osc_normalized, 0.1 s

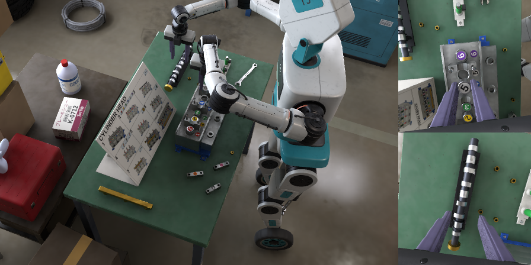R 549 -311 922, 0 0 -100, -98 22 0, 56. L 416 -88 995, -1 1 -100, -98 21 1, 26. Base. Camera 401 1168 2517, 1 -56 -83, -100 -8 4

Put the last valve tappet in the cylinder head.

[0.000, 0.000, 0.000, 0.000, 0.000, 0.000, 0.13, -0.002, -0.010, -0.068, -0.002, 0.000, -0.015, 0.99, 0.000, 0.000, 0.000]
